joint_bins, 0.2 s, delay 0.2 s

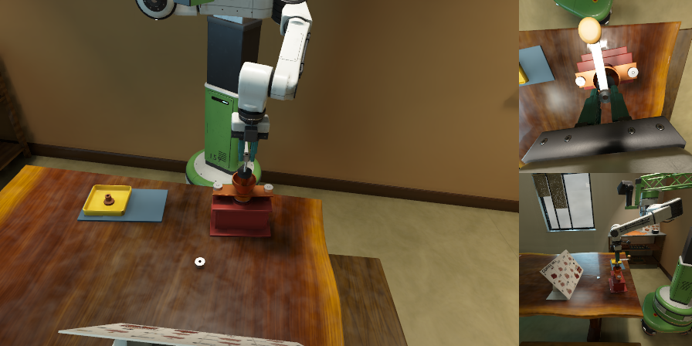R joints -124 94 110 106 -90 -73 -15, 447 395 262, -4 -3 -100, -56 83 0, 21. Torso joints 543. Base. Camera 1127 753 800, -72 -33 -61, -49 87 11

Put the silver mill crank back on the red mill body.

128 127 129 127 129 129 128 42 128 128 128 128
